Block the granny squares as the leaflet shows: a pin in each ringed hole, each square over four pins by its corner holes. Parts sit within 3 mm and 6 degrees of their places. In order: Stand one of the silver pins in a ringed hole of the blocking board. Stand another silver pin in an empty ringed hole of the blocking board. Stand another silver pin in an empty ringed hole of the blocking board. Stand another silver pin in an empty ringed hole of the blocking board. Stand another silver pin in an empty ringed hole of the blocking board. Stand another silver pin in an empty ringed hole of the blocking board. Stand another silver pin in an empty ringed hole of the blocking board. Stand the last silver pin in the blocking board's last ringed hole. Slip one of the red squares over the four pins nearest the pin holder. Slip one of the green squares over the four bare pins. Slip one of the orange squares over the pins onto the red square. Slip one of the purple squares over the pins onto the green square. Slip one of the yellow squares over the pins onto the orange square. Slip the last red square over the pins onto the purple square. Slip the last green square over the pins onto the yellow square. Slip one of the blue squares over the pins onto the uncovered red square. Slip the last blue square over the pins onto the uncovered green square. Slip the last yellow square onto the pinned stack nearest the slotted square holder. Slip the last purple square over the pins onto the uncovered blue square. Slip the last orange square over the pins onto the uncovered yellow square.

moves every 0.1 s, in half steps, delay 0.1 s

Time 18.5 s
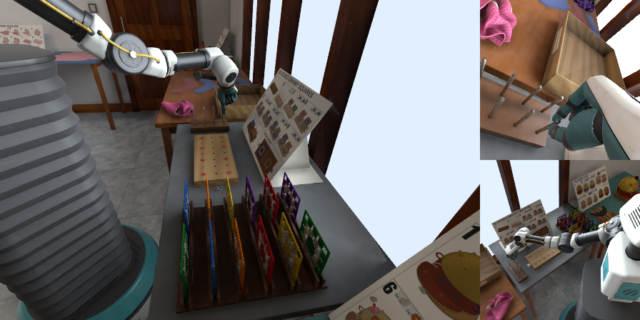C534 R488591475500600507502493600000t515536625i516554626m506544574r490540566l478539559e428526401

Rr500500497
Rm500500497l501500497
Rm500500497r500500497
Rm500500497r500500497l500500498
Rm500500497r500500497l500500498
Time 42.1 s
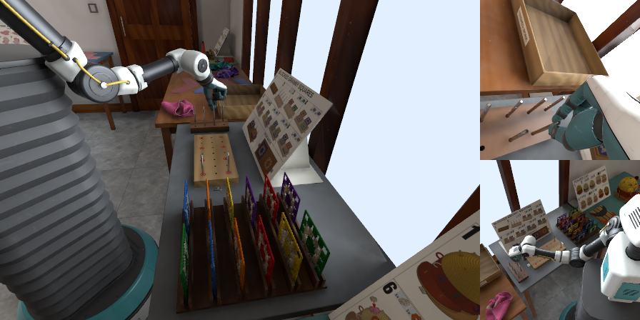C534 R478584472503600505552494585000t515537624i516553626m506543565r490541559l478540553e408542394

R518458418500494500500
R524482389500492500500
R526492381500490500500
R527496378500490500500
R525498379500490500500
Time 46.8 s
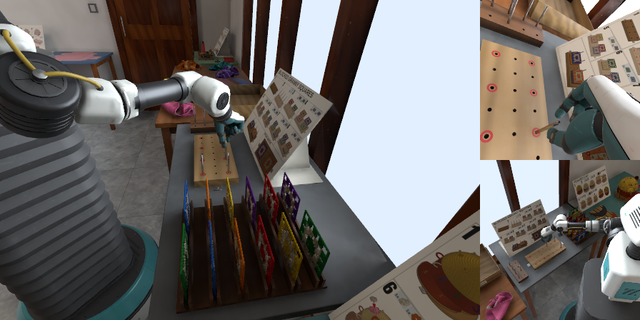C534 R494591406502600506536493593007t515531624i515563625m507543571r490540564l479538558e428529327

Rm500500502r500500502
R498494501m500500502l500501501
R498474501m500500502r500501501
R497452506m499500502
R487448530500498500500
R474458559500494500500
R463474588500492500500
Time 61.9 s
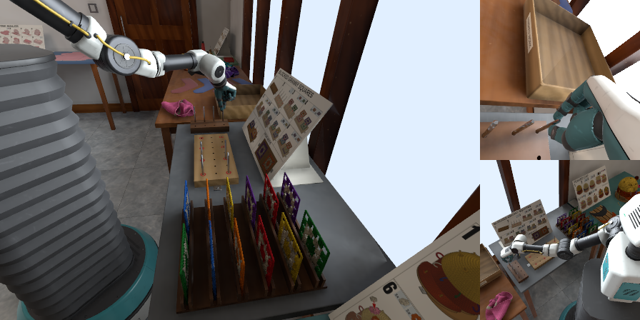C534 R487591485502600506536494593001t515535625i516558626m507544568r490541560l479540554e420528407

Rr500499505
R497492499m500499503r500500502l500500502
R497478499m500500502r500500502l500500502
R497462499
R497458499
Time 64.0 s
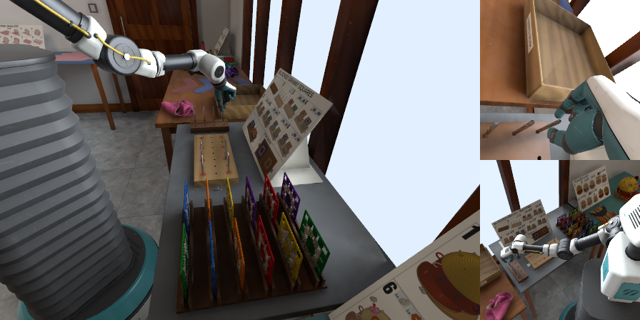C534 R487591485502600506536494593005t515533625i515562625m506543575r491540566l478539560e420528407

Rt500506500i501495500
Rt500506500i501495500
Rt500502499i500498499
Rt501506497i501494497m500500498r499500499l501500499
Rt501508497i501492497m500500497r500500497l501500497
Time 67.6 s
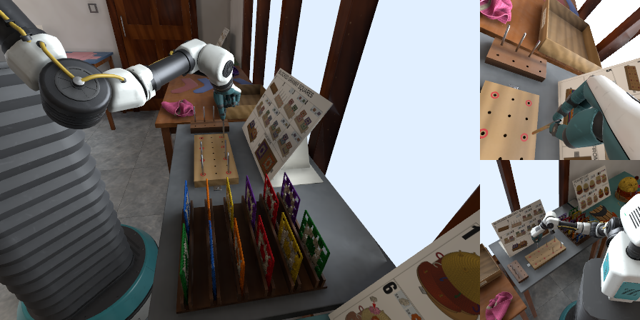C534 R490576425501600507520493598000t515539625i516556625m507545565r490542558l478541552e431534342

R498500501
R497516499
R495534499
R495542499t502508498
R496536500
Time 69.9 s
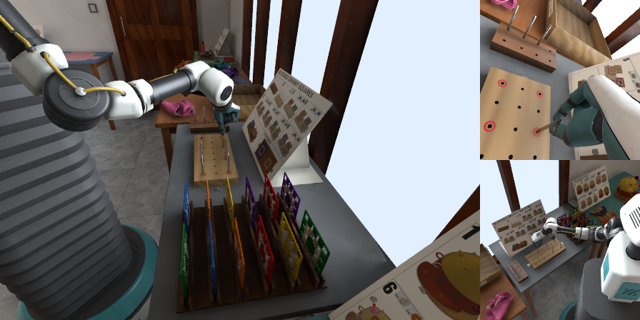C534 R490591425501600507520493598000t515539625i516556625m507545565r490542558l478541552e426538347

Rt500497500i500503500
Rt500495500i499505500
Rt500492500i499507500m500498503r500498503l500499502
Rt500494500i499504500m500499505r500497504l501498503
Rt500497500i500501500m500501504r500499506l501499505
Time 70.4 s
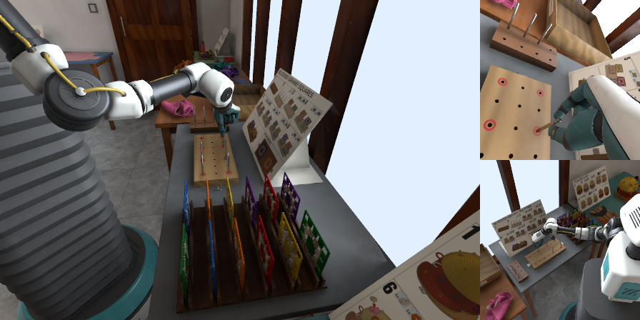C534 R490592425501600507520493598004t515534625i515561625m507544566r490541558l478541553e426538347

Rm500501504
Rr500501503l500500503
Rr500500502
Rm499500502r500500502l500500502
hold
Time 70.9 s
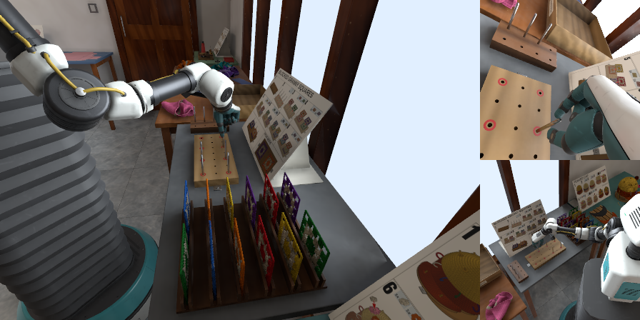C534 R490592425501600507520493598008t515531625i515562625m507544571r490540564l479539558e426538347

Rm500500502
hold
R498490501m500499501
R498468501
R493448508499496498500
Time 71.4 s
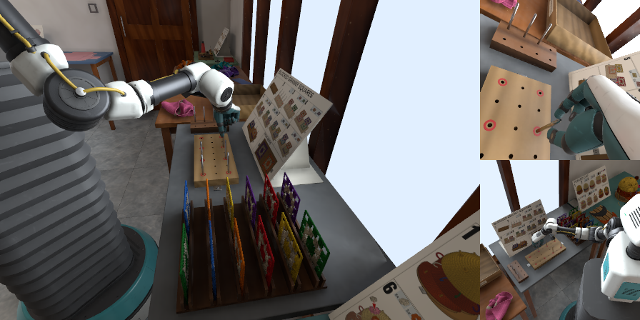C534 R490591425501600507520493598008t515531625i516562625m506544574r490540566l479539560e426538347

R475448537499488498500
R454462568500482500500
R436478594501476502500
R430488607500472500500t500501500
R427492613500468500500
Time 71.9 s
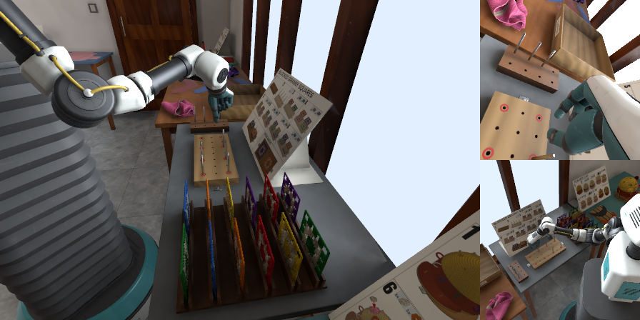C534 R484582434501600507511493599007t515531625i516562625m506543574r490540566l479539560e425541356

R427494611500468500500
R428494608500470500500
R429494605500470500500
R433492601500472500500
R441494587499476498500
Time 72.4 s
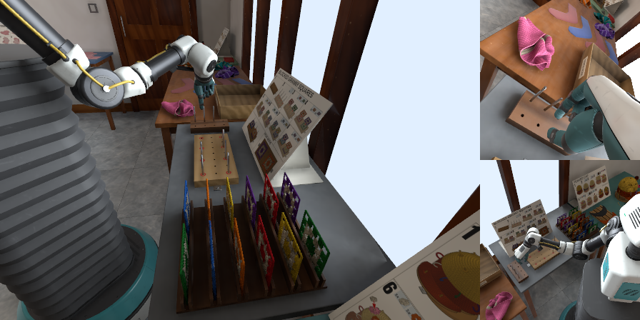C534 R464581466498600507480493598006t515532625i516562625m506543574r490540566l479539560e415542386

R457506562500484500500
R475516533500490500500
R488512511
hold
R497498499
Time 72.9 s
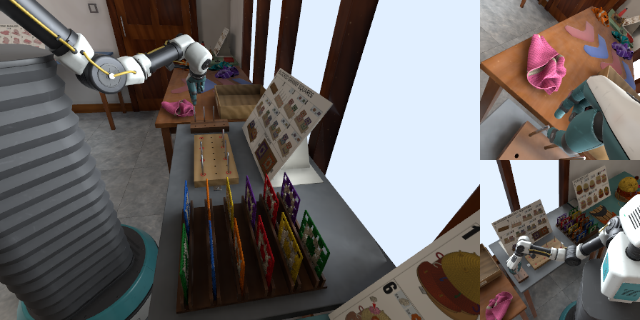C534 R455583480498600506467494594006t515532625i516562625m506543574r490540566l479539560e411538400

hold
R497502499
R500516500
R500530500
R499532498
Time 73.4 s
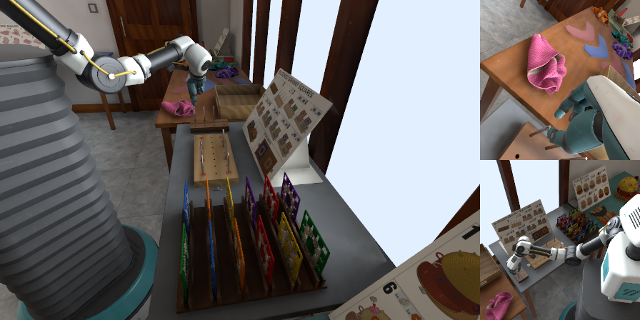C534 R455585480498600506467494594006t515532625i516562625m506543574r490540566l479539560e411538400

R497528499
R497516499
hold
hold
Rt500506500i500496500
hold
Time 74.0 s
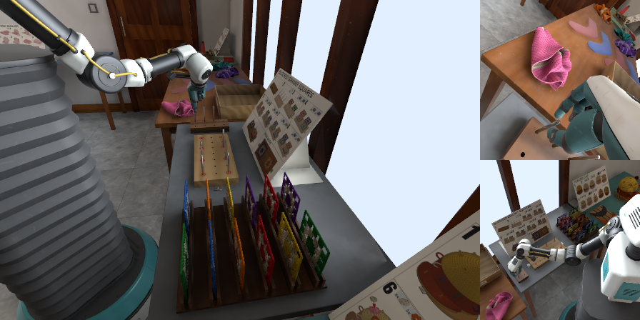C534 R456591480498600506467494594006t515532625i516562625m506543574r490540566l479539560e411538400

Rt500506500i500495500
Rt500506499i500495500
Rt500506499i501495500
Rt500502499i500498499
Rt501505498i501494497m500500499r500500499l500500499
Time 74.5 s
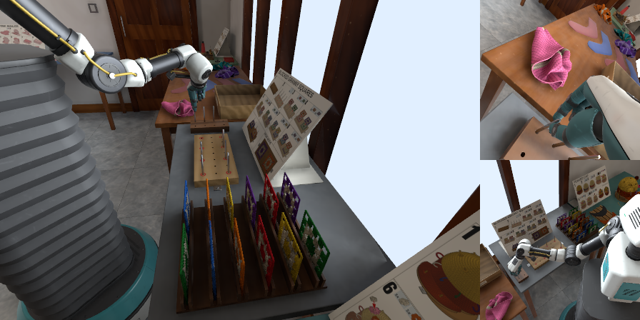C534 R456591480498600506467494594000t515539625i516557626m506543574r490540566l479539560e411538400

Rt501507497i501492497m500500497r500500497l501500497
Ri501493498
Rm500500497r500500497l501500497
Rm500500497r500500497
Rm500500497r500500497l500500498
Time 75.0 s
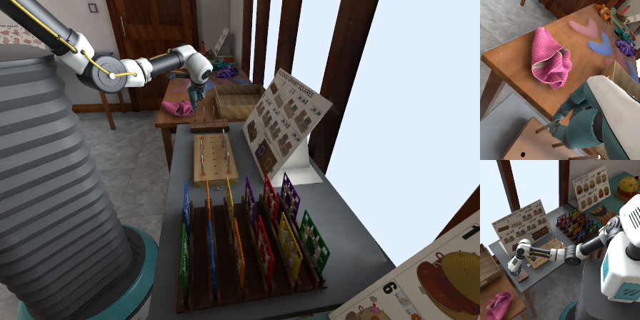C534 R456591480498600506467494594000t515539624i516556625m506543571r490540563l479539557e411538400

hold
R497490499m500500497r500501497l500500498
R497468499
R500444496
R503428482502504499500m500501498r500501499l500501499
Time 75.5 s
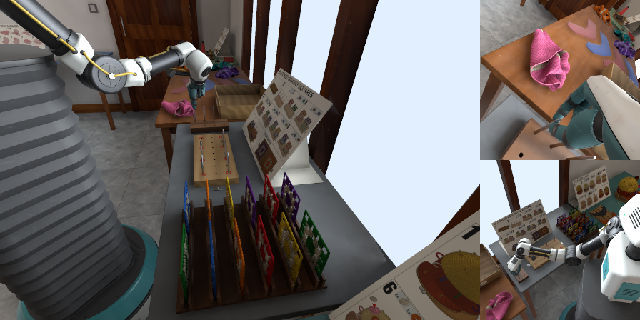C534 R455589480498600506467494594000t515539624i516556625m506544567r490541559l479539554e411538400

R507428459500508500500
R516452424500512500500
R527478395500518500500
R530496379498520501500
R531498376498522501500
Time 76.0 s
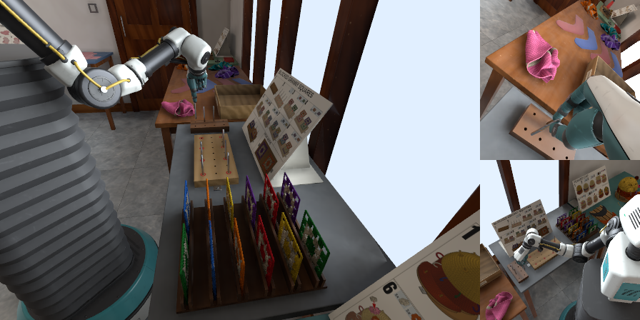C534 R460576463499600507478493597000t515539624i516556625m506545565r490542558l479540553e413543386

R530500375500522500500
R530498379500522500500
R529498386501520502500
R524498401501516502500
R517500426498512501500
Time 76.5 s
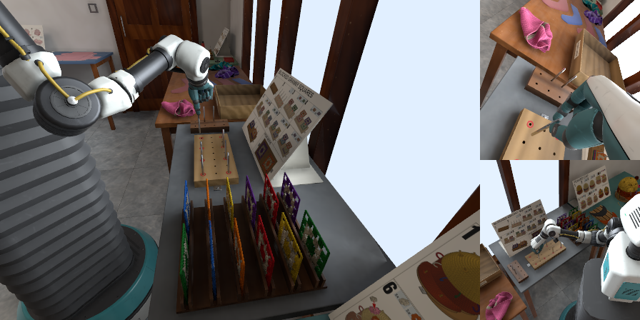C534 R468576431500600507497493600000t515539624i516556625m506545565r490542558l479540553e421542347

R510498453498508501500
R504498479500504500500
hold
hold
hold
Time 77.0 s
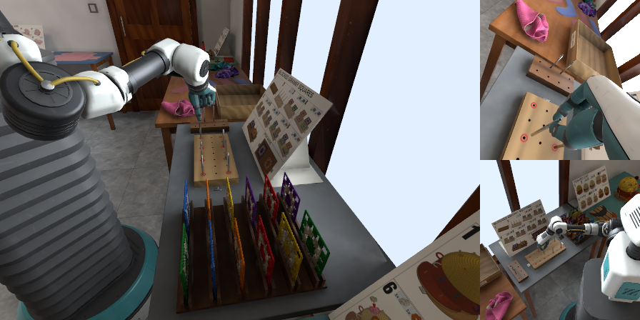C534 R470576423500600507502493600000t515539624i516556625m506545565r490542558l479540553e425533331

hold
hold
R500498500
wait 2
R498502501
R497518502
R498536504
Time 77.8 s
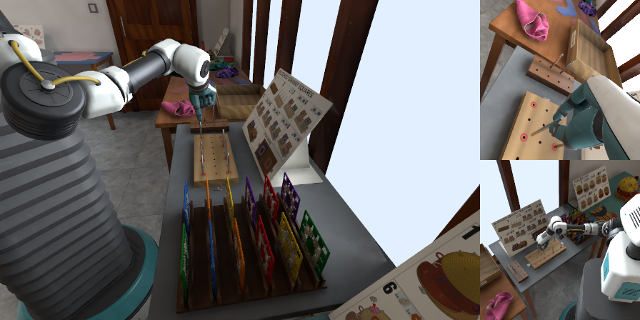C534 R471577422500600507501493600000t515539624i516556625m506545565r490542558l479540553e425533331

R498540504
R498536504
R498526504
R498516504
R498506501
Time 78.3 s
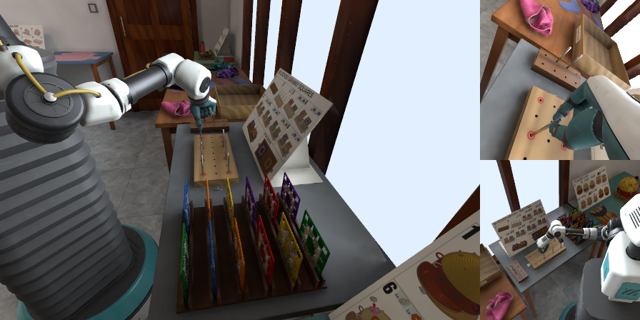C534 R470586423500600507501493600000t515539624i516556625m506545565r490542558l479540553e421538335

hold
hold
R500506500
R499516498
R499520498
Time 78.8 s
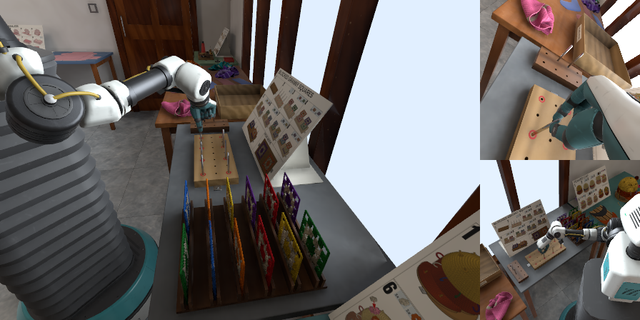C534 R471588423500600507501493600000t515539624i516556625m506545565r490542558l479540553e420539336

R499516498t501505499i501495498l500501499
R498508501t500502500i500498500l500501500
R498502501t500499500i500501500l500499500
Rt500497500i500503500l500499501
Rt500495500i499505500
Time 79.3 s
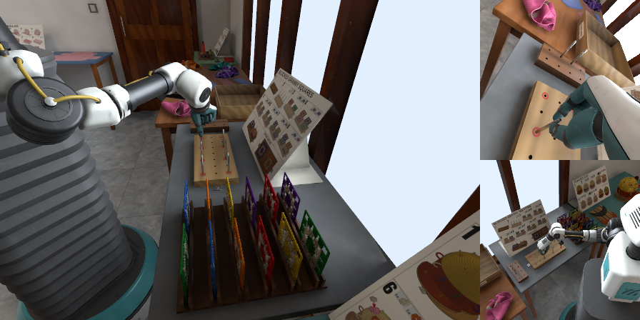C534 R471591423500600507501493600000t515538624i516557626m506545565r490542558l478541553e419540337

Rt500494500i499506500m500499503r500500502l501499502
Ri499504500m500499505l501498503
Rm500501504r500499506l501498503
Rm500501504l500500502
Rm500500502r500499505l500500502
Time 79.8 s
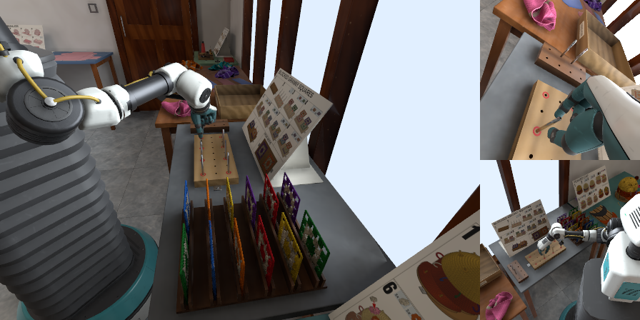C534 R471592422500600507501493600006t515532624i515562626m506544569r490542560l479539555e419540337

Rm500500502
Rm500500502l500500502
hold
R498494501
R498472501m500499501l500501501
R500452507
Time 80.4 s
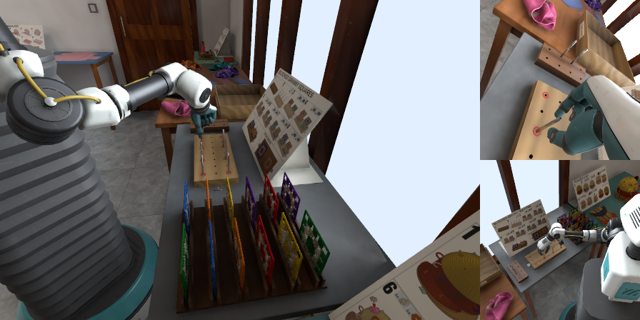C534 R471592422500600507501493600007t515531624i515563626m506544573r490540566l478538559e419540337

R502448536
R505458569m500500501
R508474602
R509486620
R508492627
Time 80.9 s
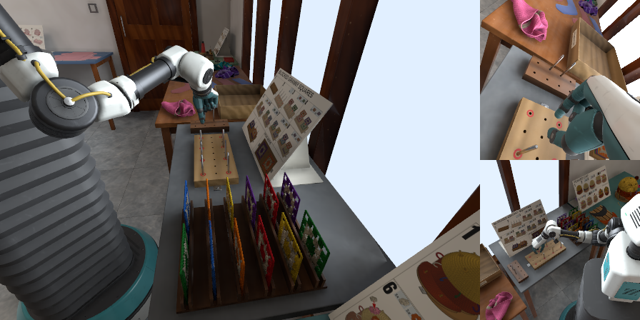C534 R472582431500600507502493600007t515531624i515563626m507543574r490540566l478539560e420543350

R507494625
R508494622
R508492622
R506492612
R506494598
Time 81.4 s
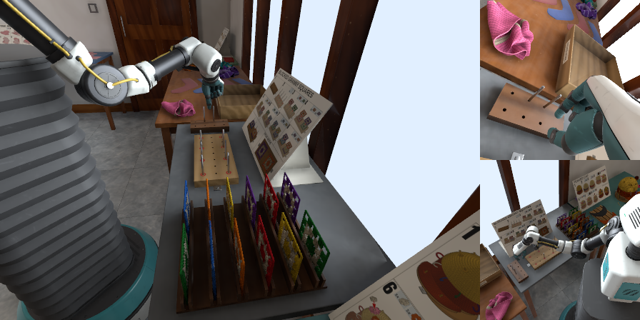C534 R475581467499600506501494600007t515531624i515563626m507544575r490540566l478539560e418540388

R504506567
R503516537
R500514512
hold
R499498498
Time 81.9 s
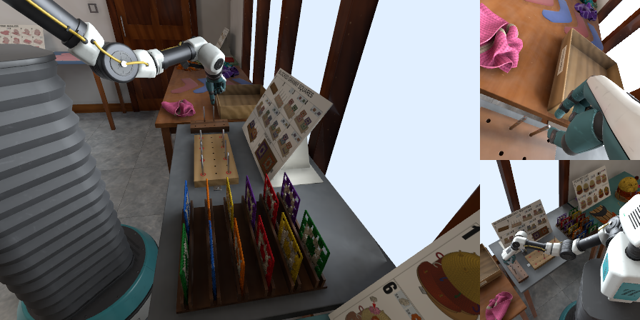C534 R476583483500600506501494600007t515531624i515563626m507544575r490540566l478539560e420531403

hold
hold
hold
hold
R497494499
R496494498
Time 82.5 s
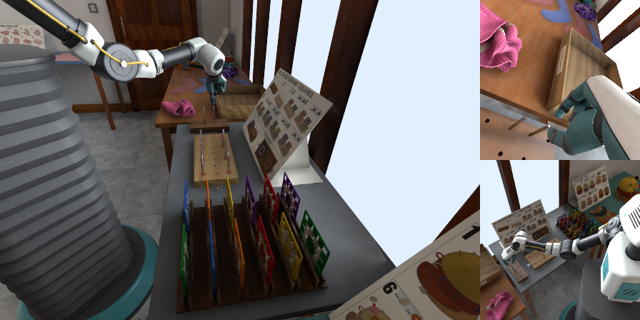C534 R476583483500600507501493600007t515531624i515563626m507544575r490540566l478539560e419531403

hold
hold
hold
R498514501
R501530502
R498536501
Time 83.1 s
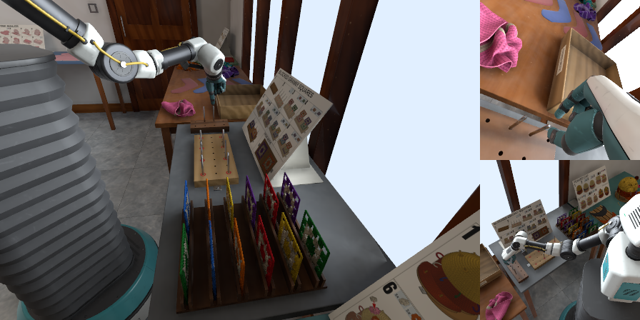C534 R476584483500600507502493600007t515531624i515563626m507544575r490540566l478539560e419531403

R498528501500502500500
R497516499
R497502499
hold
Rt500505500i501495500
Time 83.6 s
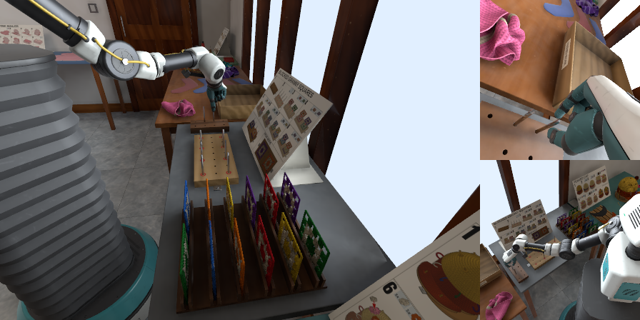C534 R476591483500600506502494600007t515531624i515563626m507544575r490540566l478539560e420530404

hold
Rt500505500i501494500
Rt500505500i500494500
Rt500504500i500494500
Rt500501500
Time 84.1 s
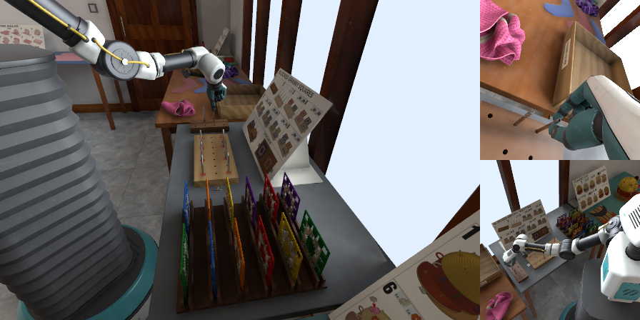C534 R476591483500600506502494600000t515537625i516556626m507544575r490540566l478539560e420530404

Rt501504498i501494497m500500499r500500499l501500499
Rt501508497i501492496m500500497r500500497l501500497
Ri501494497
Rt500510497i501492498m500500497r500500497l500500497
Rm500500497r500500497
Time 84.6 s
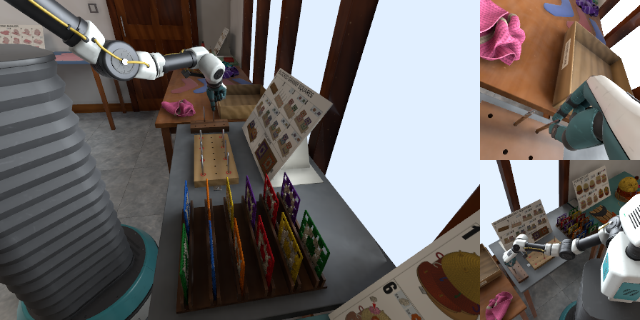C534 R476591483500600506502494600000t515538624i516554625m507544572r491540563l479539557e420530404

Rt501508498m500500497l500500498
Rm500500497r499500497l500501498
R497492499
R497472499m500500497r500501498l500501498
R498450497
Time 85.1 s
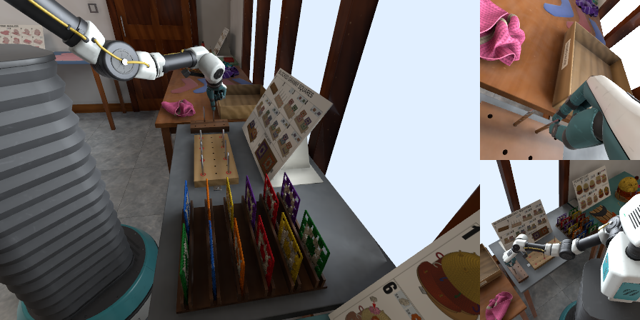C534 R476590483500600506502494600000t515538624i516554626m507544567r490540559l478540554e420530404

R500434488
R504430475m500501498r500501499
R515446445
R522470414
R529488394
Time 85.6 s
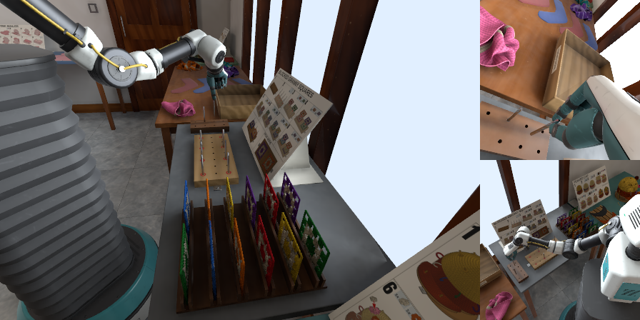C534 R479576475500600506502493600000t515538624i516554626m507545564r490542558l478541553e420534398

R530494388
R527498399
R522498414
R516498435
R509498456
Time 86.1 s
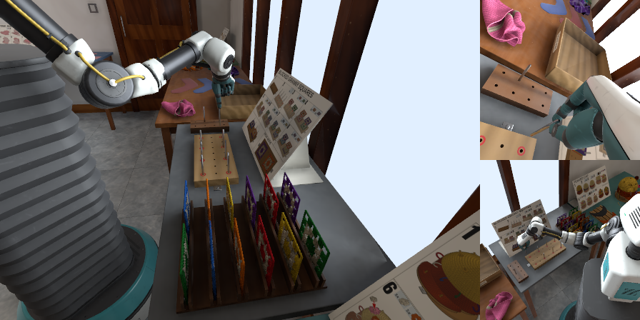C534 R486576451500600507502493600000t515538624i516554626m507545564r490542558l478541553e427538373

R504498479
hold
R498496501
hold
R497500499
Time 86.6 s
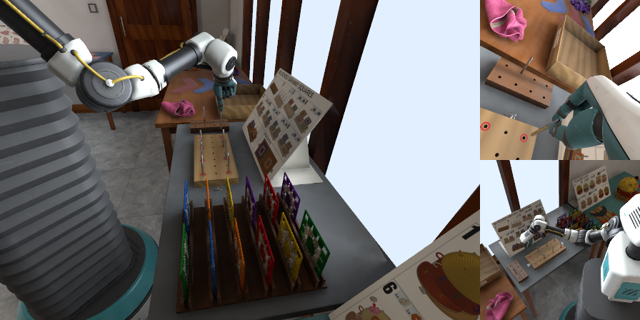C534 R487576446500600506502494600000t515538624i516554626m507545564r490542558l478541553e429538367

R497516499
R498534501
R498540501
R498534501
R497526499
